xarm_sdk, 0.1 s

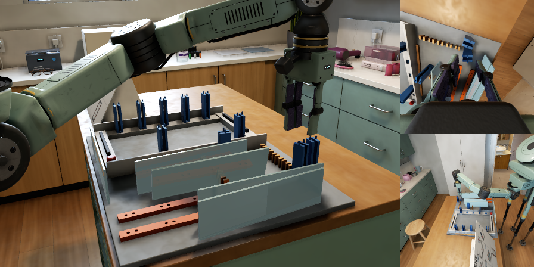R 760 -232 146, -1 0 -100, -7 -100 0, 36. Base. Camera 149 -623 405, 60 71 -37, 75 -66 -3
arm.set_servo_cartesian([759.6, -231.7, 145.9, -179.8, 0.7, -4.0])
arm.set_gripper_position(255)
base.move(0.0, 0.0, 0.0)

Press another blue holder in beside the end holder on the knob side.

arm.set_servo_cartesian([760.0, -231.8, 136.9, -180.0, 0.3, -3.9])
base.move(-0.2, -0.2, 0.0)
